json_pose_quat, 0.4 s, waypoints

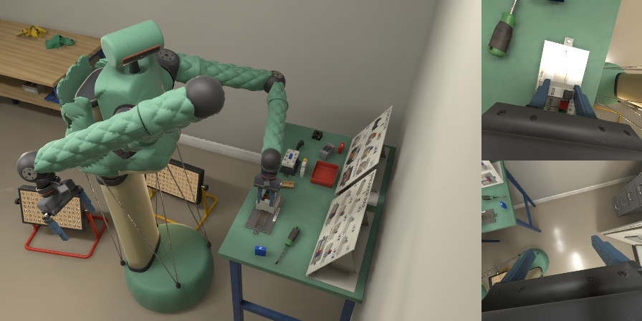R 104 -659 521, 41 -15 -90, -22 -97 6, 110. L 592 -120 84, -6 -32 -95, -98 20 0, 44. Base. Camera 748 -1362 1534, -15 71 -69, 98 18 -3
{"right": {"position": [0.104, -0.659, 0.521], "rotation": [0.053, 0.970, -0.103, 0.216], "gripper": 0.110}, "left": {"position": [0.592, -0.120, 0.084], "rotation": [0.127, 0.622, -0.765, 0.104], "gripper": 0.044}, "base": [0.000, 0.000, 0.000]}

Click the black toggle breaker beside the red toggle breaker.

{"right": {"position": [0.104, -0.661, 0.520], "rotation": [0.052, 0.970, -0.104, 0.216]}, "left": {"position": [0.592, -0.121, 0.083], "rotation": [0.126, 0.623, -0.765, 0.104], "gripper": 0.034}}
